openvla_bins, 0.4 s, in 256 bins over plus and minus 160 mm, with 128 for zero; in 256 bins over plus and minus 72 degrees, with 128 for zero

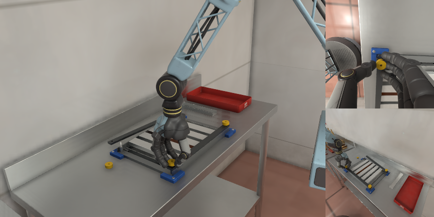R 35 176 1089, 2 91 42, -78 -25 58, 22, tips 0 -20 175, 30 13 176, 0 25 179, -30 14 176. Camera 665, -5 -92 -40

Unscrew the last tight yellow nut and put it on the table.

128 126 130 124 58 98 13 128 128 128 128 128 128 128 128 128 128 128 128
